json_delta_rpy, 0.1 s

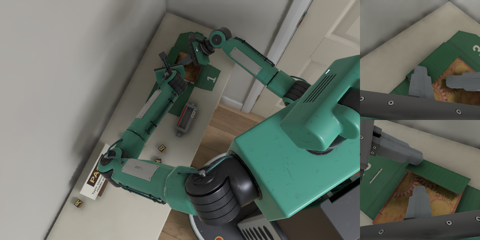R 615 4 39, 21 71 -67, 96 -28 0, 0. L 634 67 55, 68 -20 -70, -29 -96 -1, 0. Base. Camera 32 366 1419, 26 -16 -95, -52 -85 0

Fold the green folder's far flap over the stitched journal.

{"right": {"position": {"x": 0.0, "y": -0.8, "z": 1.1}}, "left": {"position": {"x": 0.7, "y": -0.7, "z": -5.7}}}
